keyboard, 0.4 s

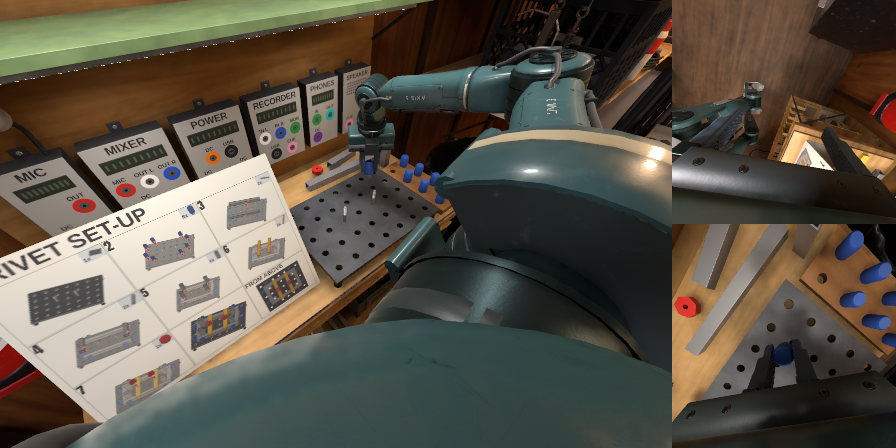R 92 437 606, 6 99 13, 100 -6 -1, 24. L -387 334 -150, 0 100 1, -70 -1 71, 110. Base. Head -49 48. Camera 547, 0 74 67, 100 0 0

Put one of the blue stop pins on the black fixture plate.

R> a77 r1 s73 k2 q42 j6 x24
